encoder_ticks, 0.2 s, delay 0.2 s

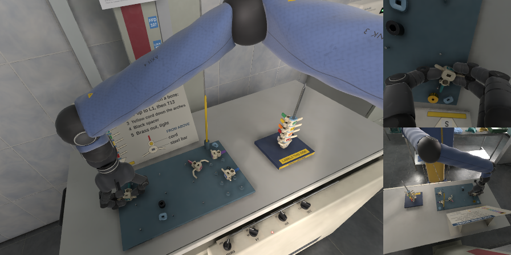R joints 102 -9 -111 86 -68 13 96, 676 282 14, 0 -1 -100, 2 100 -1, 21, tips 0 -22 157, 15 21 159, -15 22 159. Torso joints 653. Base. Camera 264 183 616, 69 -27 -67, -44 -89 -9
3211,1950,781,3030,1275,2198,3144,21,0,-22,157,15,21,159,-15,22,159,653,0,0,2048

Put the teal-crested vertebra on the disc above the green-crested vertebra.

3215,1952,785,3033,1271,2201,3144,18,0,-20,158,15,21,159,-15,20,159,653,0,0,2048
